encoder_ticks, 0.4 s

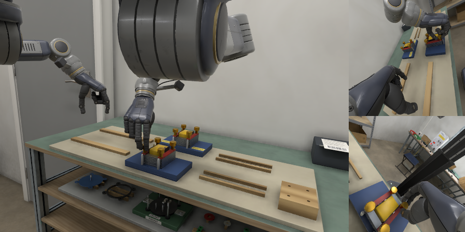R joints -7 93 -110 65 129 -99 -134, 363 27 90, 0 0 -100, -93 -37 0, 12, tips 15 31 124, 24 59 125, 6 58 125, -10 40 65, -21 40 58. L joints 84 85 -87 102 106 -62 -36, 435 300 144, 0 -1 -100, -64 77 0, 46, tips 15 -5 125, 15 -88 126, 7 -43 74, -10 -40 66, -22 -39 60. Torso joints 561. Base. Camera -157 -336 329, 86 45 -23, 47 -88 4
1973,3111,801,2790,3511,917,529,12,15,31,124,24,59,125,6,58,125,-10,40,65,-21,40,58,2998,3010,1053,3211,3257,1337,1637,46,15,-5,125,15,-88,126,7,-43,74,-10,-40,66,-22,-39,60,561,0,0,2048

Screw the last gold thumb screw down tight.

2021,3108,808,2812,3550,979,646,0,18,53,116,22,47,121,5,47,120,-10,40,60,-20,41,54,2999,3008,1051,3211,3256,1339,1636,45,15,-5,125,15,-88,126,7,-43,74,-10,-40,66,-21,-39,60,562,0,0,2048
